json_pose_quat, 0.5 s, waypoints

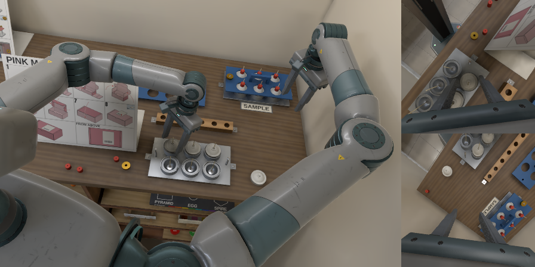R 746 -417 227, 1 0 -100, 71 71 0, 67. L 524 -78 66, -22 13 -97, 50 87 0, 67. Base. Camera 25 -244 950, 54 8 -84, 32 -94 12
{"right": {"position": [0.746, -0.417, 0.227], "rotation": [0.002, 0.383, 0.924, 0.001], "gripper": 0.067}, "left": {"position": [0.524, -0.078, 0.066], "rotation": [0.126, -0.257, -0.958, -0.035], "gripper": 0.067}, "base": [0.000, 0.000, 0.000]}

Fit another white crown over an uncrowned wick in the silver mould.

{"right": {"rotation": [0.004, 0.383, 0.924, -0.001]}, "left": {"position": [0.569, -0.052, 0.156], "rotation": [0.125, -0.257, -0.958, -0.033]}}
